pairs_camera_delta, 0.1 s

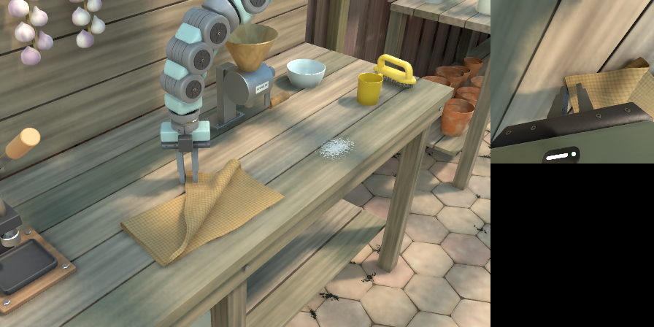R -139 32 1235, -1 82 57, 100 -3 6, 20. Base. Camera 740, 0 -82 -57

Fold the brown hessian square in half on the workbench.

position x=+6 y=+1 z=+2 grip=-3
